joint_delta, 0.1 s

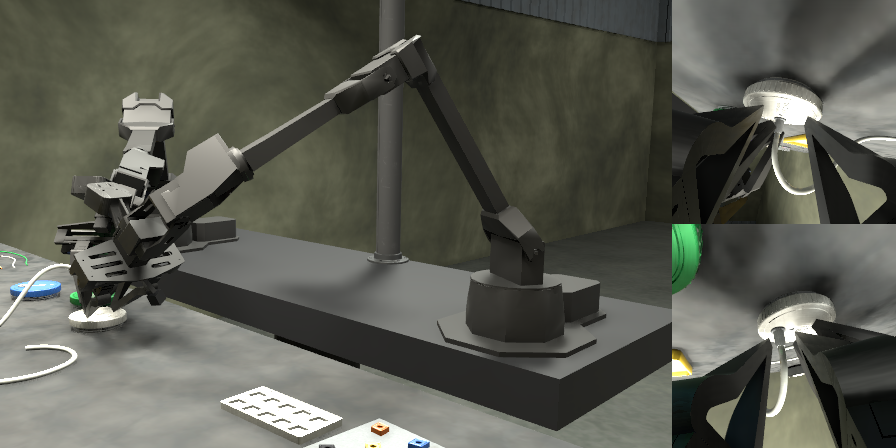R joints 55 47 59 -21 33 29, 488 65 38, 54 43 -72, -62 78 0, 23. L joints 30 32 89 57 41 -90, 489 97 32, 12 -70 -70, 99 16 0, 40. Camera 905 973 278, -69 -71 -14, -71 70 1

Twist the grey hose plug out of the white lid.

R500504495502502497500
